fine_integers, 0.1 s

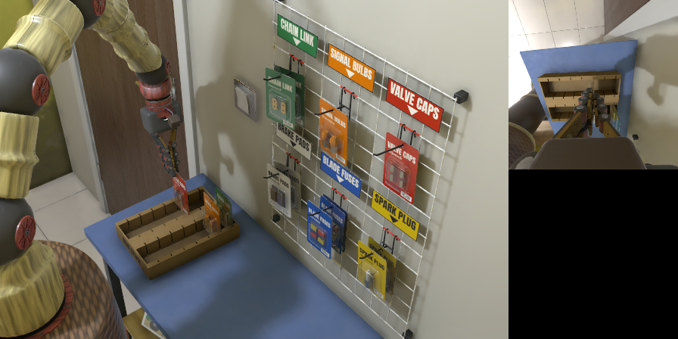R 442 464 161, 4 -17 -98, 98 20 0, 0. Base. Camera 133 -851 1249, 29 71 -64, 92 -39 -1
44219,46444,16069,18985,23214,-1644,32,0,0,0

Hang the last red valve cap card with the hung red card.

44192,46491,19786,18992,23212,-1682,0,23,-9,-1
